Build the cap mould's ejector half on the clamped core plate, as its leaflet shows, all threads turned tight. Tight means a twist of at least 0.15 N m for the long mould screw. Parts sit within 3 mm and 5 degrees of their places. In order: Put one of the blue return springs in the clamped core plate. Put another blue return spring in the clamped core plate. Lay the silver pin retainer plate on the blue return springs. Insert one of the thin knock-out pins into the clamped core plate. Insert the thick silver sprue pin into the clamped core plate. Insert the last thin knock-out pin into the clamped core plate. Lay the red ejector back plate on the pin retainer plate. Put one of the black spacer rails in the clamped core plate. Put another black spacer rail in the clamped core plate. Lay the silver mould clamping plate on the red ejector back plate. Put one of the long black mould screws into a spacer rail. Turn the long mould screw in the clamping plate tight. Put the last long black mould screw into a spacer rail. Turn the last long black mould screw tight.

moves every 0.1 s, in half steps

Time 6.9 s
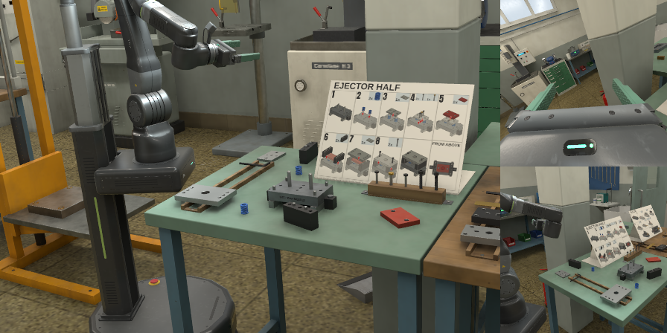C518 R494574776584507554551526418110e396511800

hold
B499498500
B498494501
B495489502
B492483503
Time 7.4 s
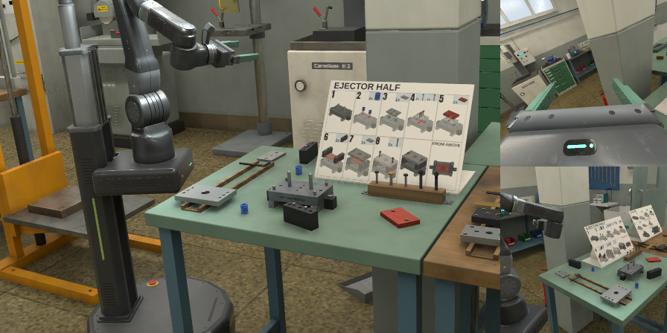C518 R492574773584507554551526418110e395511797

B490478504
B488472505
B486467506
B484463506
B482458507
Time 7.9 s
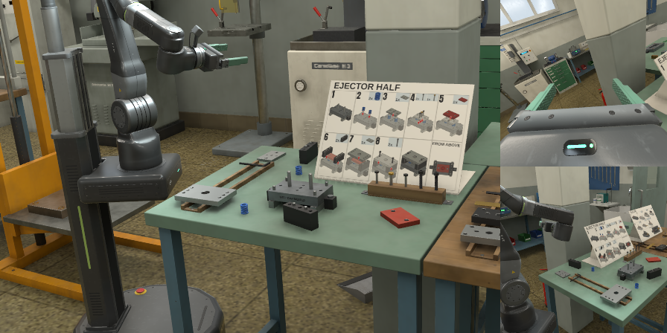C518 R483574759583507556553526419110e386511782

B480454508
B478450509
B477446509
B476443510
B474440511
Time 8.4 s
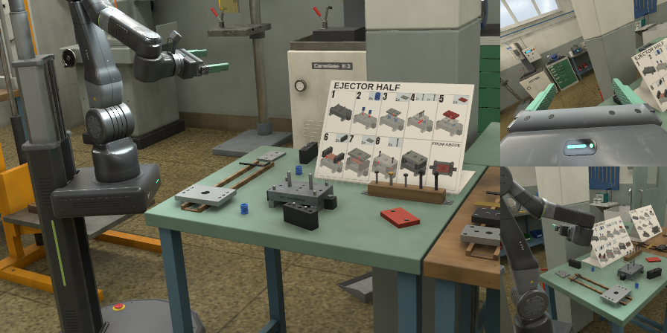C518 R470574737581507559555526421110e371511756

B473438511
B473436511
B472435511
B471434511
B471433512
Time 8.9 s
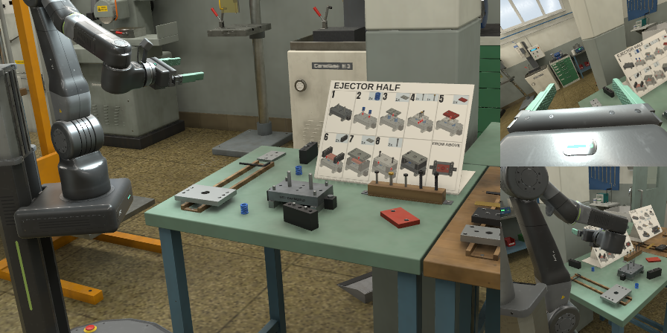C518 R450574704578507562559526424110e353511721

B472433512
B472434511
B472436511
B473437511
B474438511
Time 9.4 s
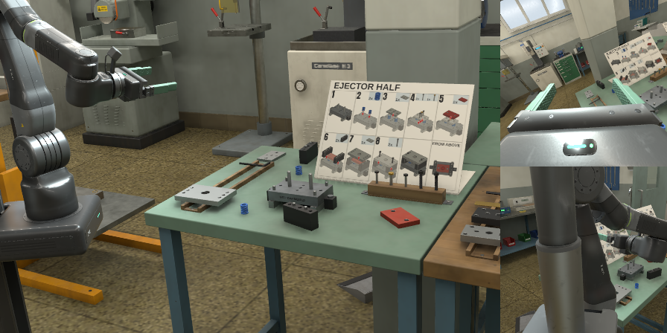C518 R435574673575507566562526426110e336511686

B475441510
B476444510
B477447509
B478451508
B480455508
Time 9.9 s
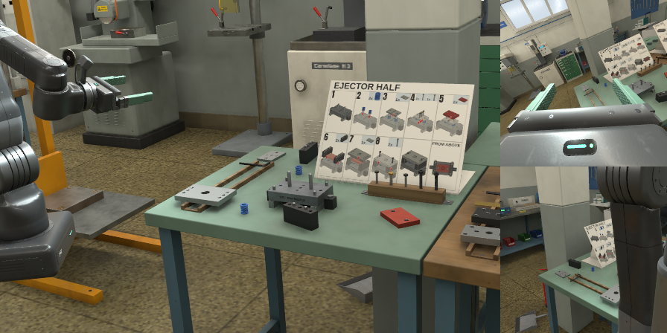C518 R423574647573507568565526428110e323511655

B482459508
B484463506
R501500503 B487468505
B489474505
B491479504
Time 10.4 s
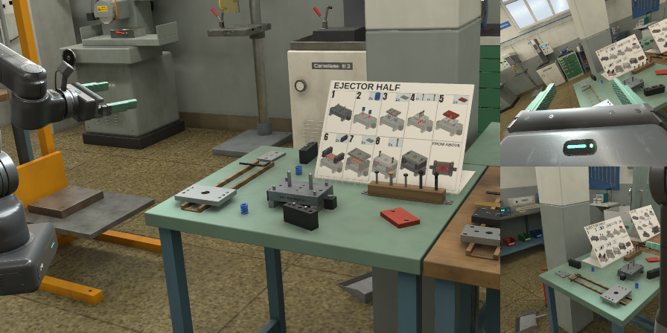C518 R416574631571507570566526430110e316511636

B493485503
B495490502
hold
B502497502
B506493508
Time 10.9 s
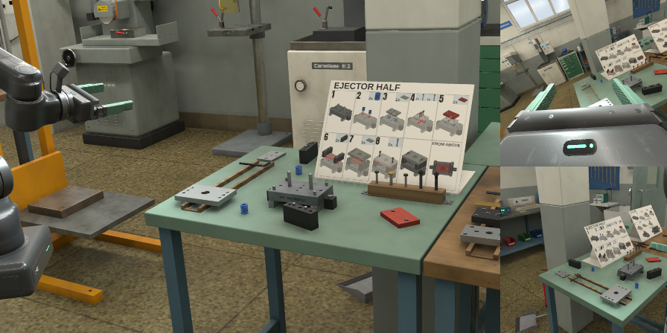C518 R415574628570507571567526431110e314511631

B510487515
B515481522
B520475528
B524470534
B528466540
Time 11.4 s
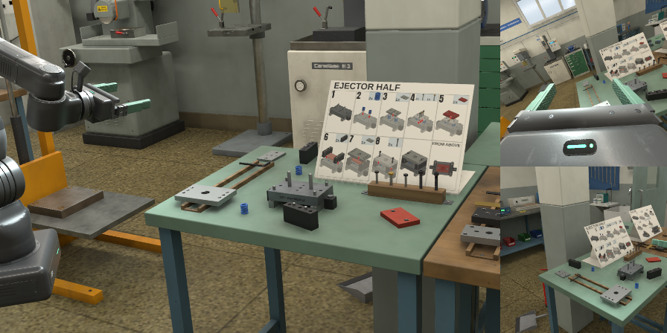C518 R425574627563507578574526438110e324511621

B532462545
B535458549
B538454553
B541451557
B543450560
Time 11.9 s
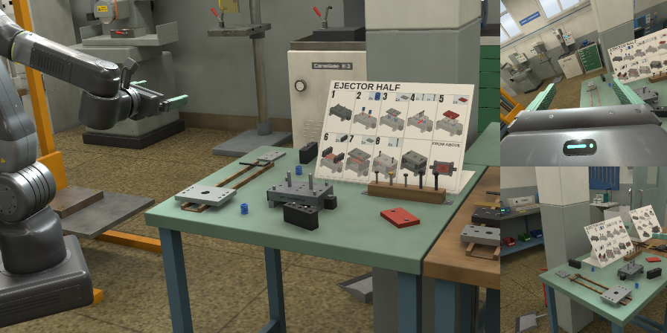C518 R446574628546507589585526454110e347511602

B545448562
B546447563
B546447564
B545447563
B545447562
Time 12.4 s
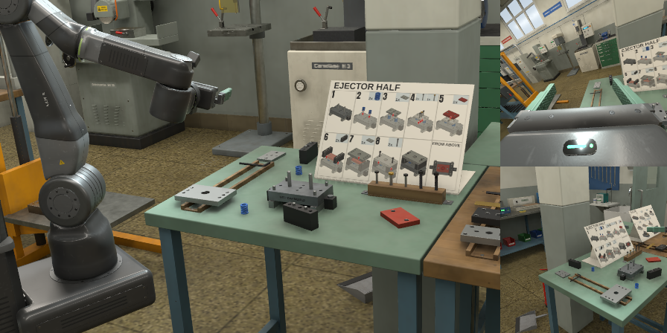C518 R470574636523507597593526476110e379511587

B544449561
B542451559
B539453555
B536456551
B534460547
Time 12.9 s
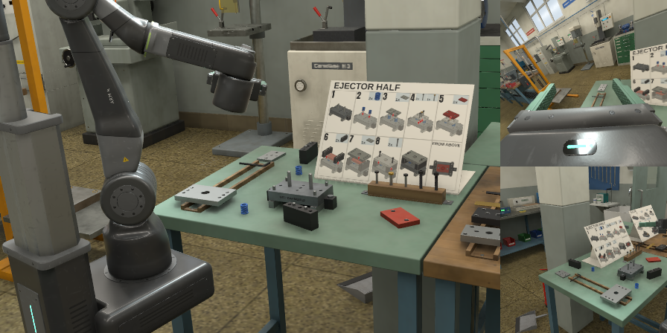C518 R489574647502507600596526496110e411511579

B530464542
B526468537
B521473531
B517479525
B513484518
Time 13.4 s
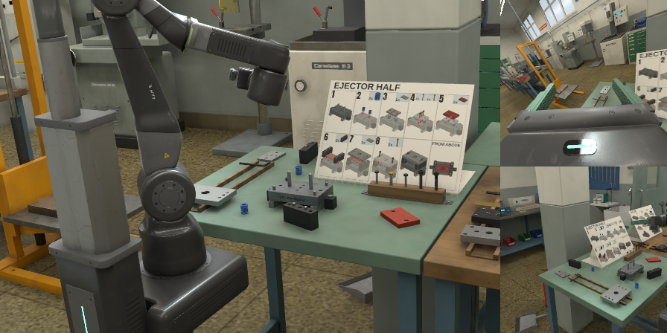C518 R498574655490507599596526508110e431511579

B508490512
hold
hold
hold
hold
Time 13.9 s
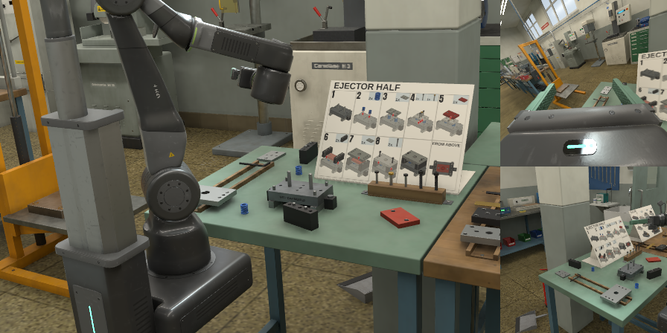C518 R499574656488507599596526510110e434511579

hold
R505518519496510500495
R511540539489522500484
R514560557483534500500
R517578565477544499473
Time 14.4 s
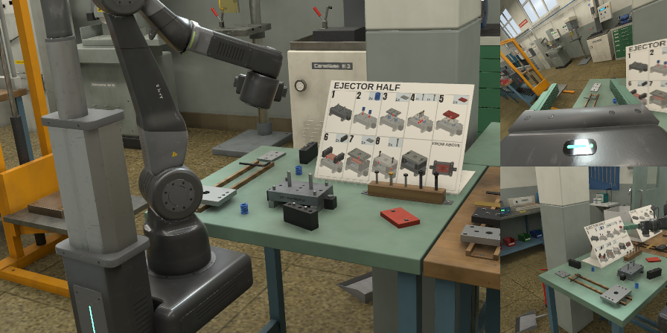C518 R501584666507516598596526489090e434511577

R510588558471546503500
R500592543467546506489
R486594518464546509500
R474594496461544512489
R465588473463540513500
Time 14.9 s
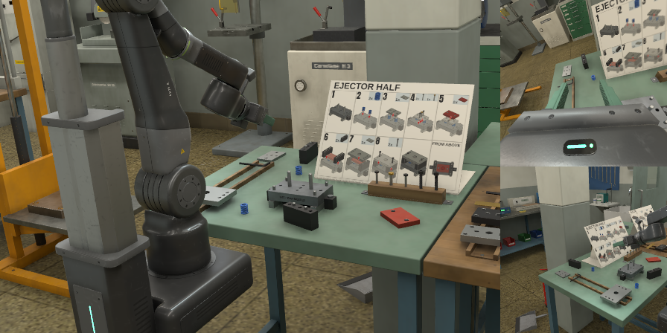C518 R498609672543547577579521443061e439511573

R461584457467540513490
R457584436468542511500
R454584420468542509493
R456582414468540509500
R463576419471538508500
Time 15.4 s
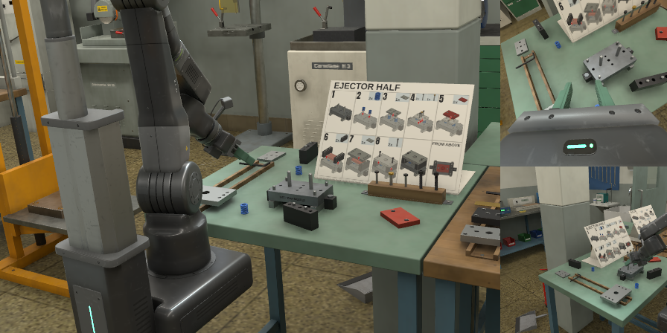C518 R487631652560569540550506414044e445511577

R473564442479530509500
R486550469486520509500
R494530487
R500510496497504503497
R499502497499502502497
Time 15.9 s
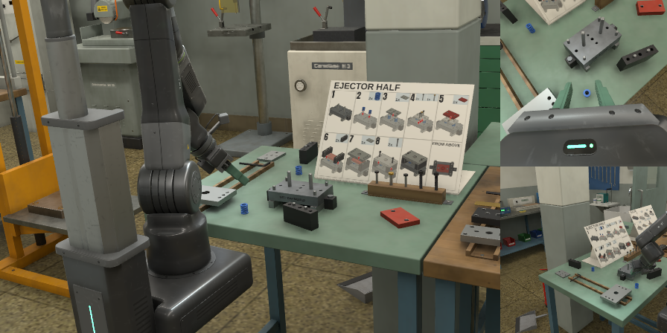C518 R484640646561575525538500407044e448511590

hold
hold
hold
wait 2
R493512495
R485526490500498500500
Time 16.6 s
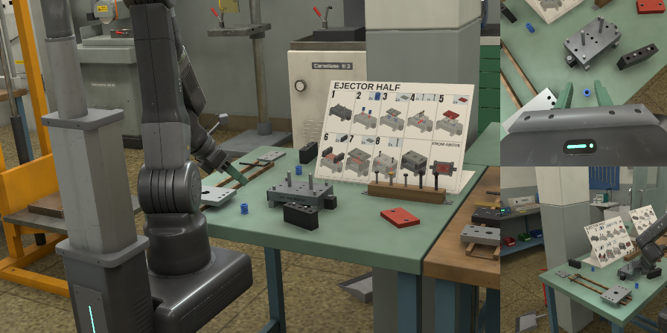C518 R483641645561575525538500408041e448511592

R485536490
R491540490
R500536496
R504526501
R504512500
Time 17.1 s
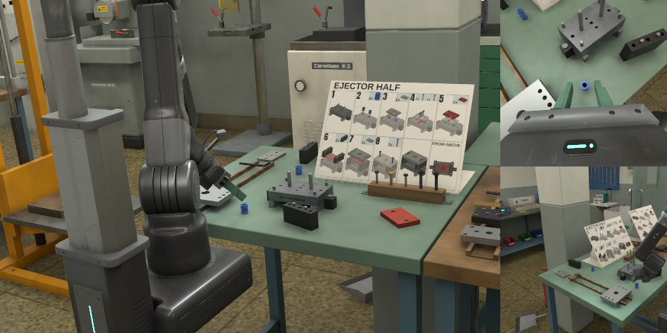C518 R482650644561575525539500408041e448514608

R501502498500498500500
hold
R500500500
hold
hold
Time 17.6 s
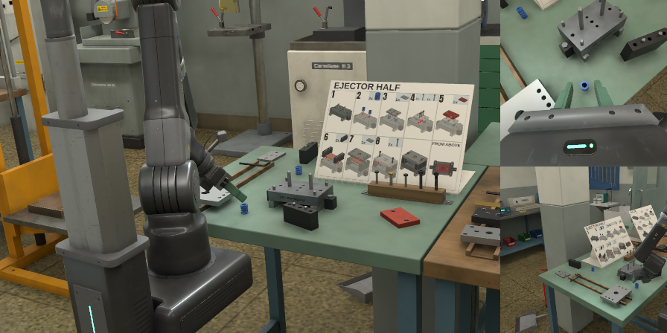C518 R482651644560575526540500408041e448514609

R506512500
R510524502
R511528504
R511528504
R509524504
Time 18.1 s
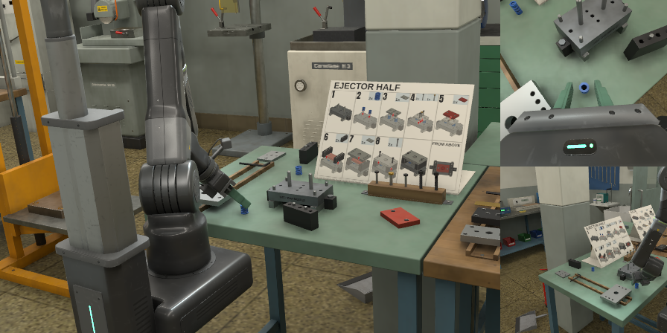C518 R484657645560575526540500408041e449518622

R506518502
R504510500
hold
hold
R498498499500502500460
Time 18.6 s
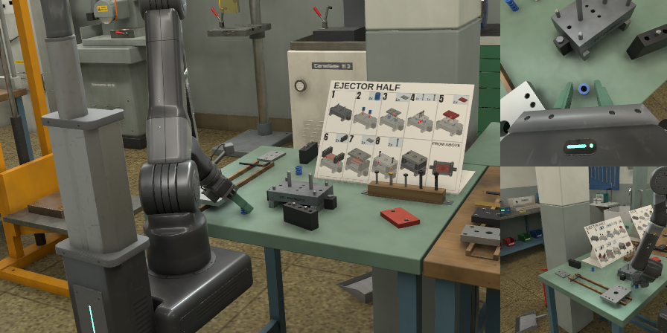C518 R485659645560575526540500408041e449520627

hold
hold
hold
hold
hold
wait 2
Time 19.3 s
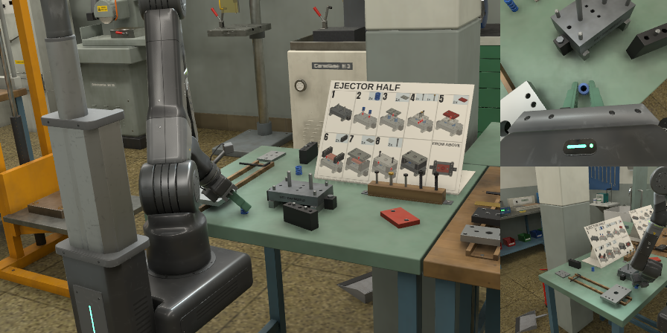C518 R485659645561575525539500408019e449520627

R501490498
R503480499
R512468503502502501500
R525460508502506501500
R548448515501514498500
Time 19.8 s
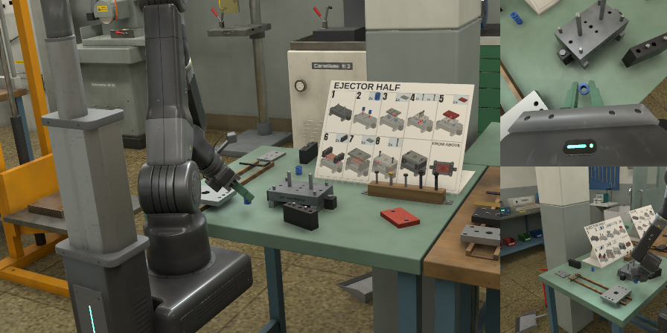C518 R489651646561575524536500407019e451515614

R568438523501520498500
R581434528501520498500
R584436531501516498500
R581444530500512500500
R573456527499506502500
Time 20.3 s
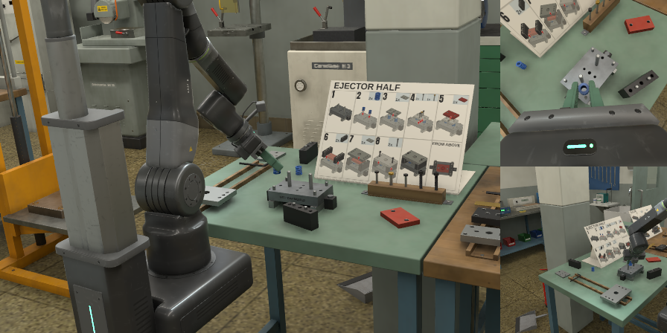C518 R511635655564575514520501402019e455512598

R554480521
R532502512498500499500
R513508505
R502506501
R498504499
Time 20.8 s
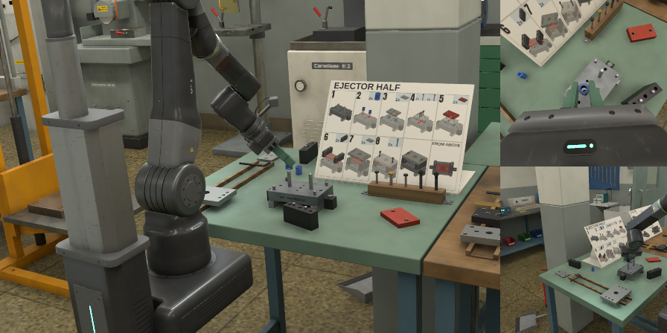C518 R517635657564575513520500402019e458513601

hold
hold
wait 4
R498502499
R498504499
R499506497
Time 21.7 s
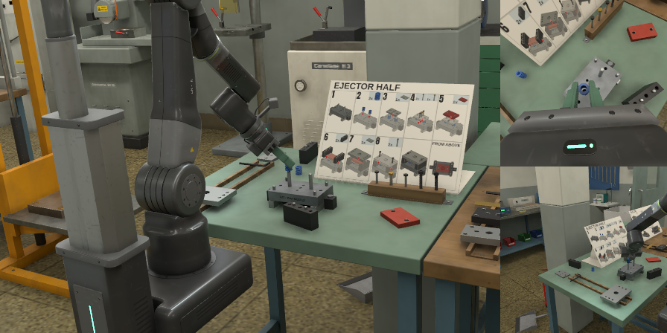C518 R517636657564575513520500402019e458513601

R501508498
R500508500
R500508500
R498510499
R500510500
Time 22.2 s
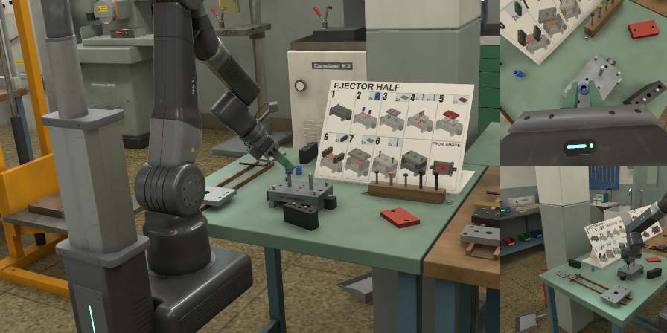C518 R517638657564575513520500402019e460514604

R500510500
R500510500
R500510500
R501510498
R501510498
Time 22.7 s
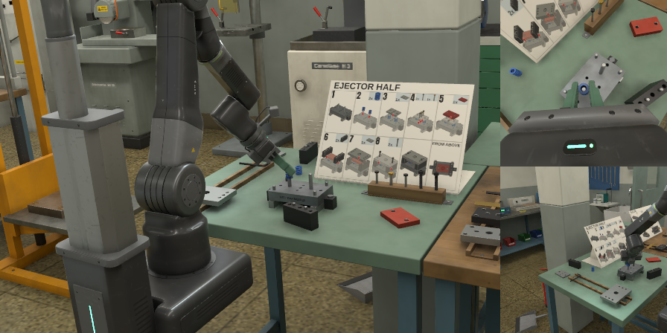C518 R517641657564575513520500402019e461514607

R500510500
R500510500
R500510500
R500510500
R500510500
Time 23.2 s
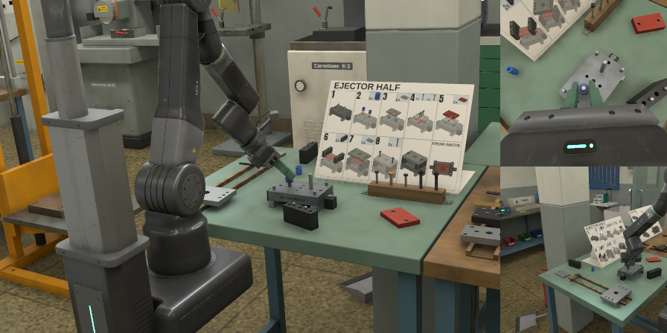C518 R517644657564575513520500402019e463515610

R500510500
R500512500
R500510500
R500510500
R501508498
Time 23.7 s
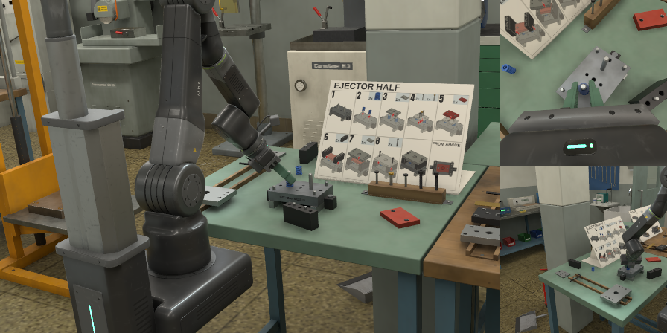C518 R517647657564575513520500402019e464517614

hold
hold
R500500500500500500515
hold
hold
hold
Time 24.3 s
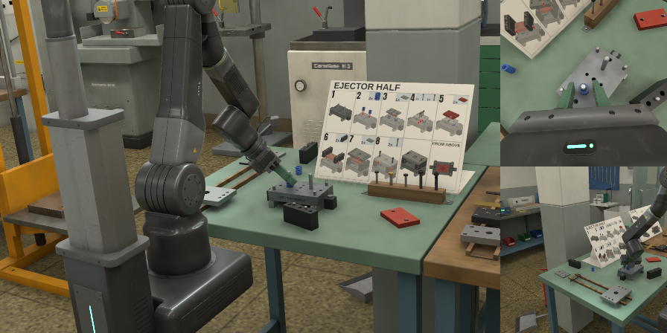C518 R517648657564575513520500402034e465517614

R499500497
hold
hold
hold
R500472504
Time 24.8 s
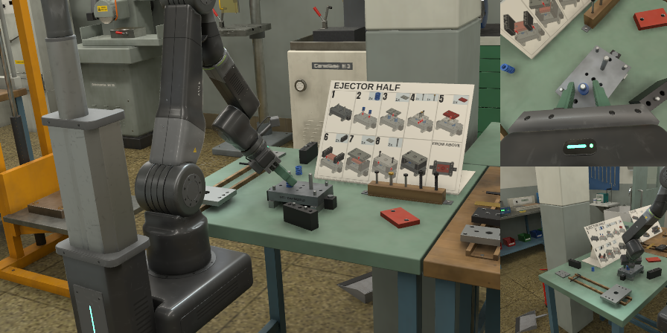C518 R517647657564575513520500402034e465517614

R500448515500500500503
R504450551500494500500
R507466591500488500504
R513484625501484496500
R500502504500500500500 B500500500
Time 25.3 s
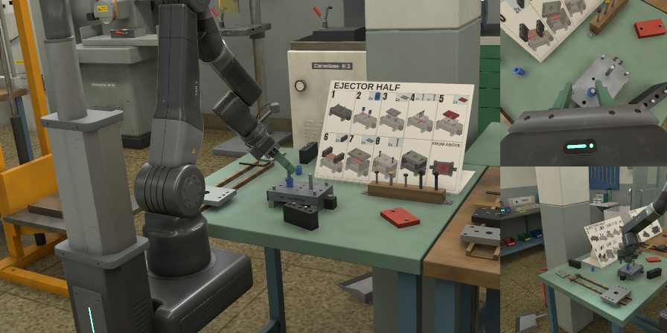C518 R517640661563577511521496402044e462516610

R498502510498500499504
hold
hold
hold
R500500506
R500500504
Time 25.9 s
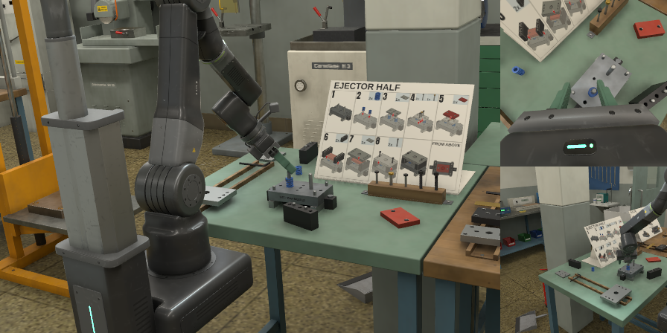C518 R517641662563577509521495402050e462515610

R499500502
R500500500
R501500498
R499494497
R500476496
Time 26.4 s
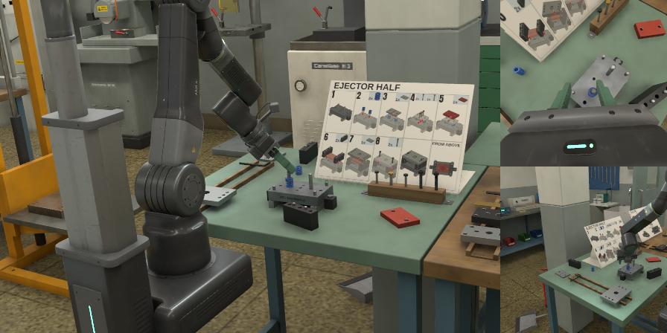C518 R517640662563577510521496402049e462515609

R502468501502498501500
R503484520503496499500
R504504549501492498500
R506516578501490498500
R508518594503488497497
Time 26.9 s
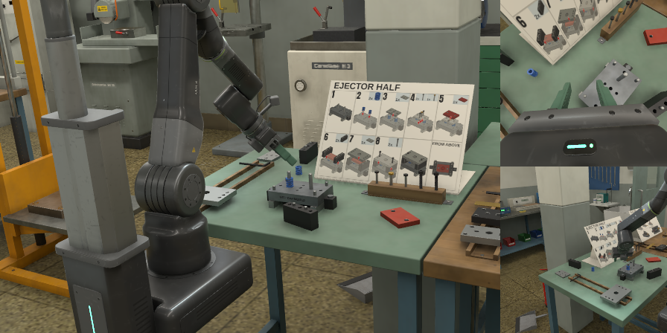C518 R518638672563576515526497404049e463516612

R509520602503488497500
R508520606506488496500
R509522607506488496500
R512524601506488496497
R512526589506490496500
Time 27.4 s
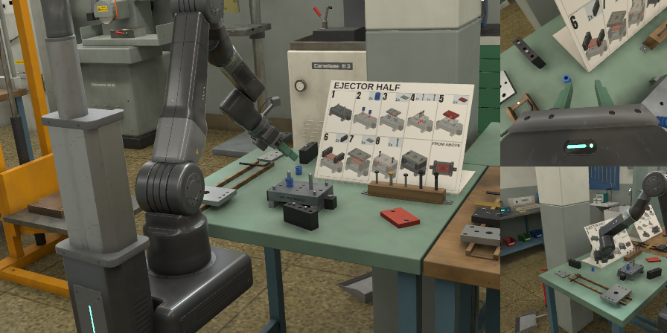C518 R520644701564573524537499407043e468525632

R511526569506494496500
R511524543505496498500
R509520521
hold
hold
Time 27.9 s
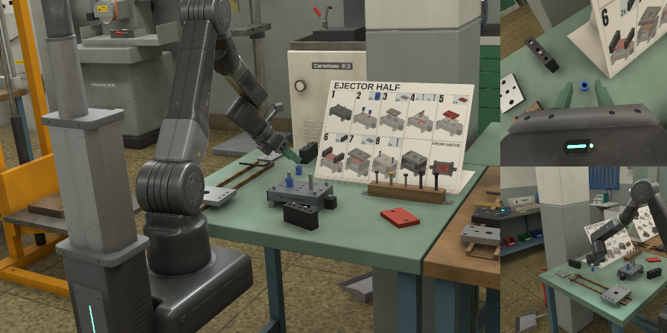C518 R523650712564572528540501408043e471532642

hold
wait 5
R501496498
hold
R499498497
hold
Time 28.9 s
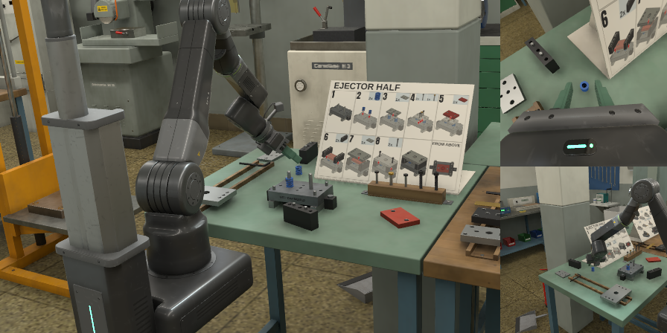C518 R523650712564571529540501408043e471532641

R501504498
R506516500
R512526503
R512530503498500499500
R509528504
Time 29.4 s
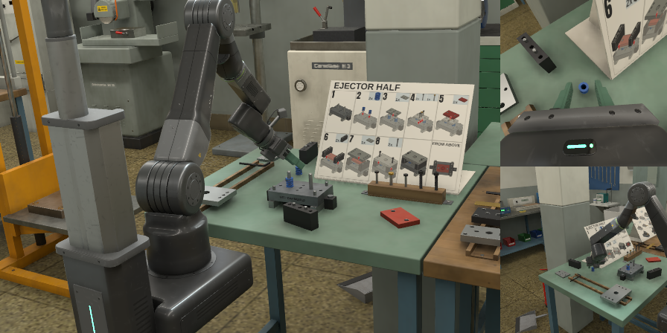C518 R525655713564571528540501408043e473535645

R507524503
R506518500
hold
R501500498
R499498497502500501460
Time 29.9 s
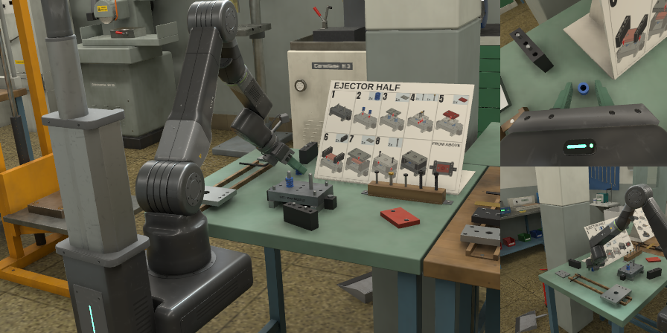C518 R526659714564571528540500408043e474538648

R500498500500500500460
R500498500500500500460
R499498497500500500470
hold
hold
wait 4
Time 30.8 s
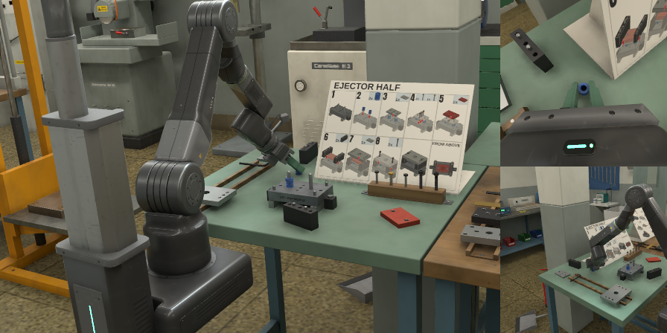C518 R526659714564572528540500408019e474538648

R500490500
R500478496
R501470481500502500500
R502468462500504500500
R502464434499508502500
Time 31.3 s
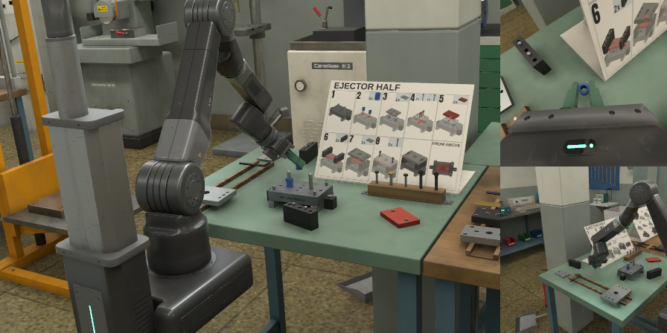C518 R527653708564572527538500407019e473533643

R503462411499512502500
R504464396499514502500
R506466391497516501500
R505466388497516501500
R504468387500518500500
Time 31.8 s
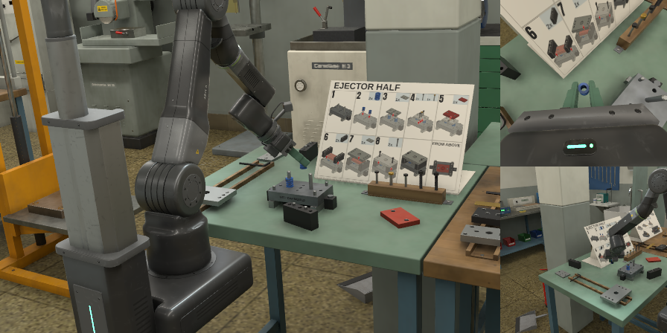C518 R528643679566573517525500403019e470522624

R505468388500518500500
R505468390500520500500
R504470398501520498500
R503474411499516497500
R503482432499512497500
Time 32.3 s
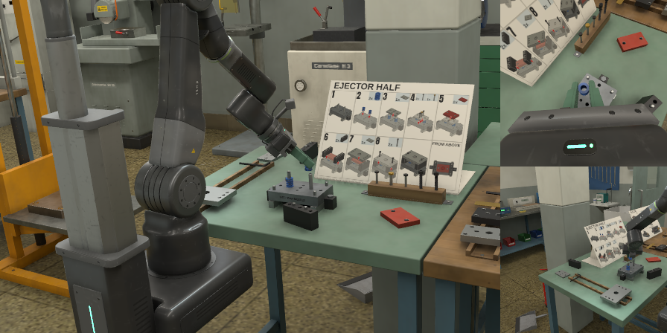C518 R530635652569572507509501400019e464514605

R502488456501510498500
R502496479
R500502494
hold
hold
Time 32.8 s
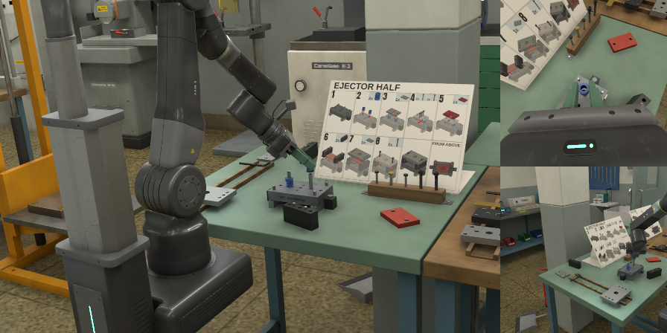C518 R530635648570572505506501400019e462514602

R498500499
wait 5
R500500500
hold
hold
hold
R497506501
R497514501
